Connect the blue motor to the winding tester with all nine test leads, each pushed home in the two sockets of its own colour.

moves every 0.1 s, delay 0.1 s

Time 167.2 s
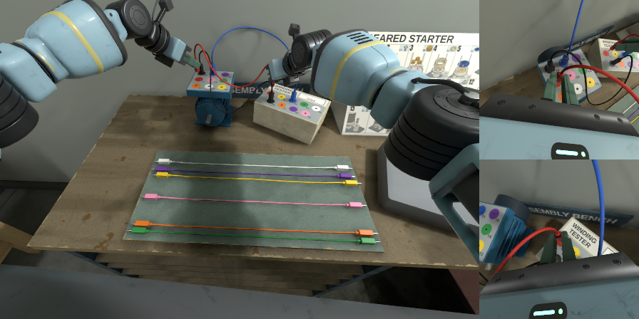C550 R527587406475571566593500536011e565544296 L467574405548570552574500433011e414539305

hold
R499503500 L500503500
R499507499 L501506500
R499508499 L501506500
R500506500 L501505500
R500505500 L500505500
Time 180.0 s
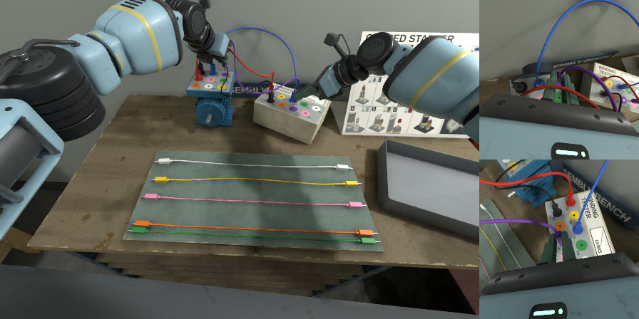C550 R543586383440570539555500584011e599546288 L489574413532570563589500455011e439537308

hold
R500500500
hold
hold
R500503501 L500502500
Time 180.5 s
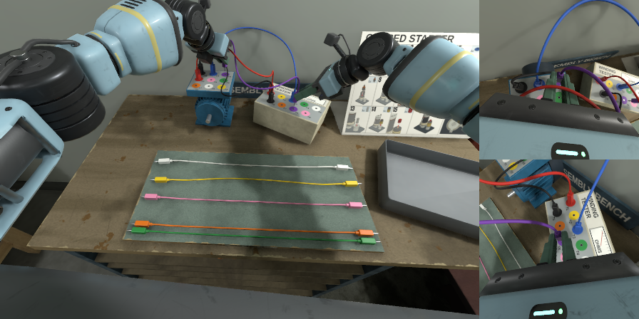C550 R543586383441570539555500584011e599546287 L489574413532571563589500455011e439537308

R500507502500501500500 L500505500
R500508501 L500507501
R500507500 L500506501
R500506500 L500505500
R500506500 L500506500
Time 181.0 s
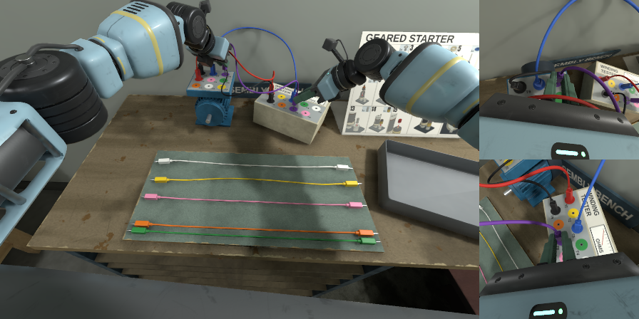C550 R544589383441570540556500583011e599547287 L489577413532571563589500455011e439539308

R500508500 L500509500
R500511500499500499500 L500513500498500501500
R500515501 L500516500
R500517501498500499500 L500518500497500501500
R500520501497500498500 L500522500496500501500
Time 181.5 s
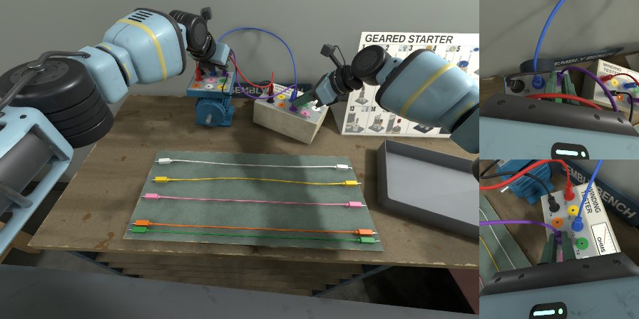C550 R544592384441570540556500583011e598550289 L489580414532571563589500455011e440541309

R500522501496500497500 L500525501495500502500
R500522501 L500526501494500503500
L500527501
hold
hold
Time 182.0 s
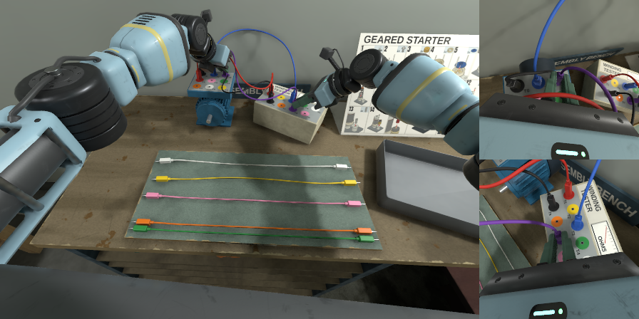C550 R544594385441570541556499583011e596551290 L489581415533571563589499455011e445543310

R499521501 L500525500
R499516501497499498500e498498501 L500519500497500503500
R500510501498499498500e501496500 L500512500498500502500
R500505500499499499500 L500506500499501501500
R500500500500499500510 L500501500500501501510
